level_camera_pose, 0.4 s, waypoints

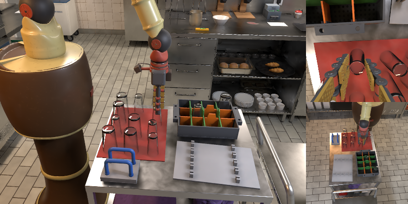R 24 600 896, 0 100 0, -8 0 -100, 32. Base. Camera 699, 0 54 84, 100 0 0
R506650474500600500492500400032 B500500500

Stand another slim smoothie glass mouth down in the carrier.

R511633475500600500491500400025
